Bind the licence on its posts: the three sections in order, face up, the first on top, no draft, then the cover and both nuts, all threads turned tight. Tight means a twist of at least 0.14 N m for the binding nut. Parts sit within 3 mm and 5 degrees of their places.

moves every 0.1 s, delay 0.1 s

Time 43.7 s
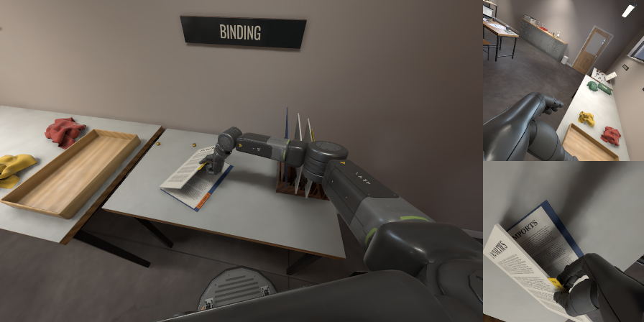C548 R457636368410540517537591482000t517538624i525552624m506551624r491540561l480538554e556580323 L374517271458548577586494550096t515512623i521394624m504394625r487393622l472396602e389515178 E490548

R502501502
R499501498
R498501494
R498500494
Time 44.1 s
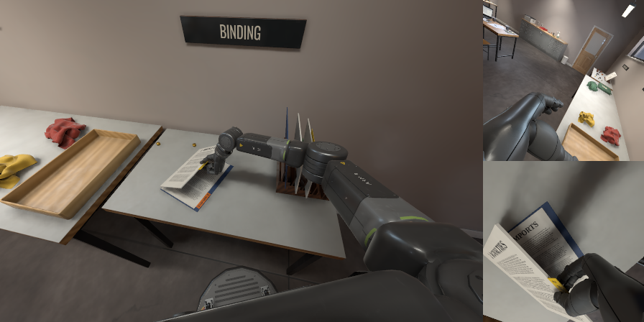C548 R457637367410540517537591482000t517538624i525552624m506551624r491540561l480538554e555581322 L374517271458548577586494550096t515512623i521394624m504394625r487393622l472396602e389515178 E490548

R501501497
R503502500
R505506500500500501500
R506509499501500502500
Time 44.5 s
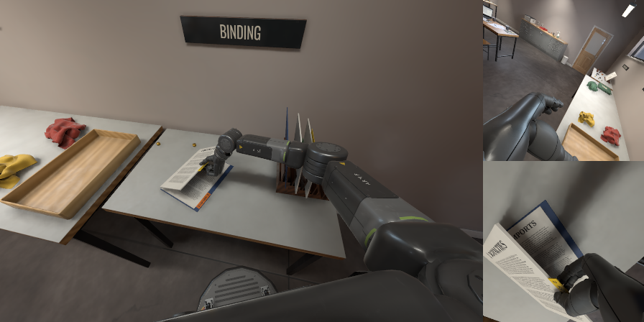C548 R458638367410540517537591482000t517538624i525552624m506551624r491540561l480538554e556581322 L374517271458548577586494550096t515512623i521394624m504394625r487393622l472396602e389515178 E490548

R507511497501499503500
R507512497502499503500
R507513497501500503500
R509518496500501502500
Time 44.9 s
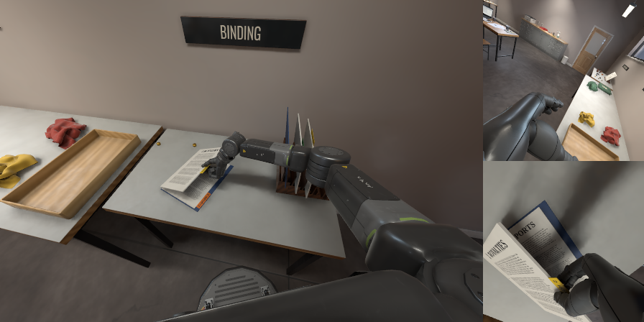C548 R460641367408536518533593485000t517538624i525552624m506551624r491540561l480538554e560584322 L375518271458547578586494550096t515512623i521394624m504394625r487393622l472396602e390515179 E490548

R510520497500500502500
R510521498500500502500
R498489508501500501500
hold
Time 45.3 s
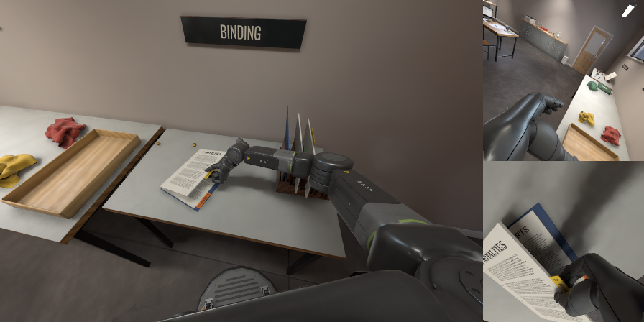C548 R461646365408534518531594485000t517538624i525552624m507551624r491540561l480538554e561587319 L375517272458548577586495550096t515512623i521394624m504394625r487393622l472396602e389514178 E490548

R494484503500500499500
hold
hold
hold
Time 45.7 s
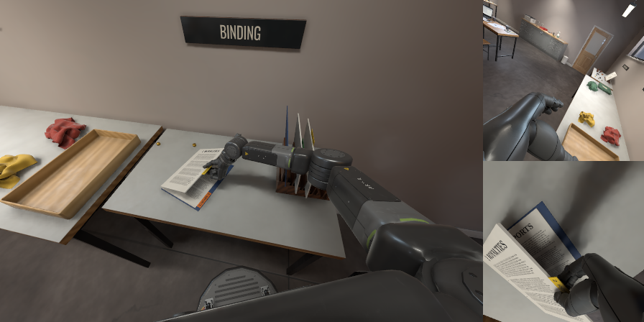C548 R460642367408535518533593485000t517538624i525552624m506551624r491540561l480538554e560585321 L374517271458547578586494550096t515512623i521394624m504394625r487393622l472396602e389515179 E490548

hold
hold
R500499500
Re499504498
Re498514493
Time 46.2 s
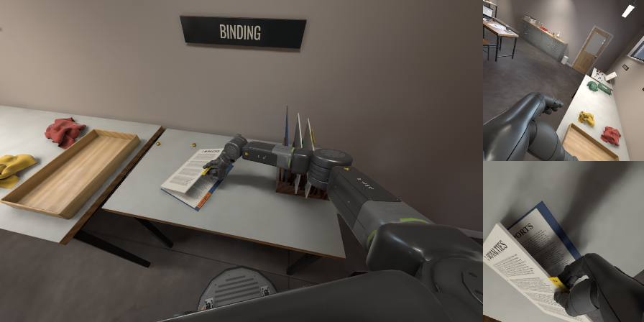C548 R460642367408535518532593485000t517538624i525552624m506551624r491540561l480538554e560585320 L374517271458548577586494550096t515512623i521394624m504394625r487393622l472396602e389515178 E490548

Re497522489
Re495527486
Re494528485
Re492527484
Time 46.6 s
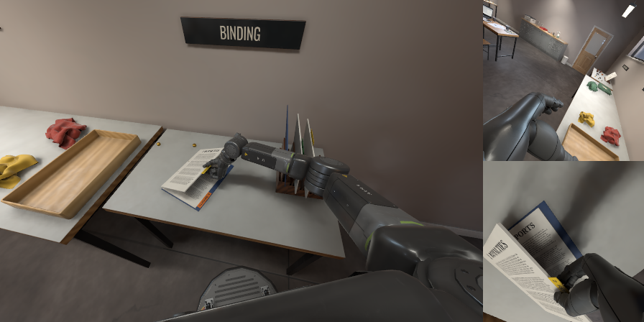C548 R460643367408535518533593485000t517538624i525552624m506551624r491540561l480538554e558595316 L374517271458547578586494550096t515512623i521394624m504394625r487393622l472396602e389515179 E490548

Re489525484
Re487524483
Re485522482
Re483521482 L501499500
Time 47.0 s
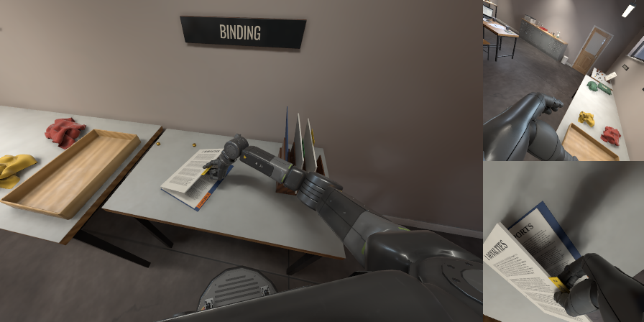C548 R460642367408535518532593485000t517538624i525552624m506551624r491540561l480538554e554604309 L374517271458548577586494550096t515512623i521394624m504394625r487393622l472396602e389515178 E490548

Re481519482
Re484515485
hold
hold
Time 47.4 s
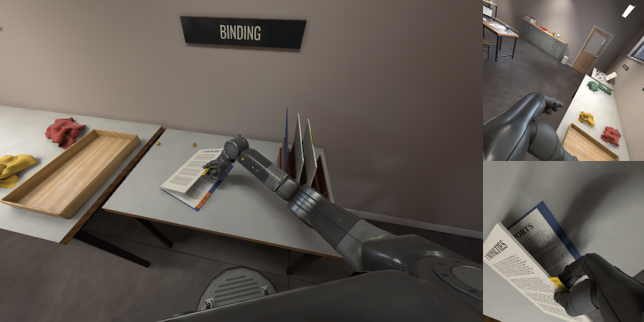C548 R460642367408535518532593485000t517538624i525552624m506551624r491540561l480538554e548609304 L374517271458547577586494550096t515512623i521394624m504394625r487393622l472396602e389515178 E490548

hold
R502505499
R504510498500501501500e506502498
R505513497e509503498
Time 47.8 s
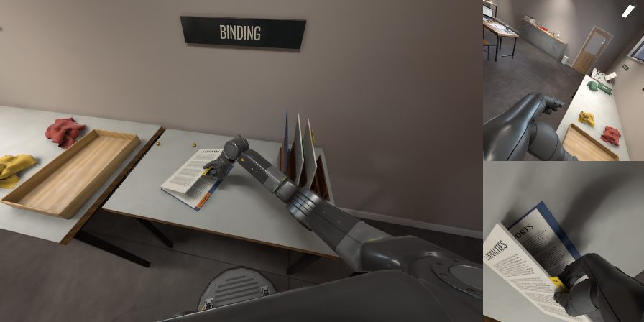C548 R461644366408535518532594485000t517538624i525552624m506551624r491540561l480538554e549610303 L374517271458547577586494550096t515512623i521394624m504394625r487393622l472396602e389515178 E490548

R504511497e508502499
R503508498e505501500
R501503499
hold
